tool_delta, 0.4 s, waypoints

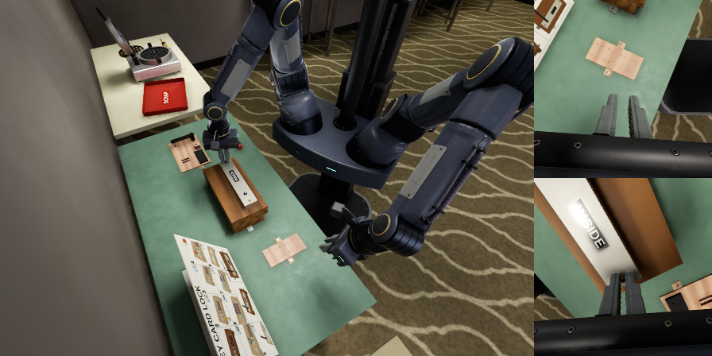R -157 673 660, 0 100 0, -100 0 -8, 6. L 147 631 312, -38 86 33, 65 0 76, 13. Base. Camera 783, -1 76 65, 100 1 0

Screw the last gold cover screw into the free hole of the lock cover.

R499500501500500613494 L500500500 B500500500
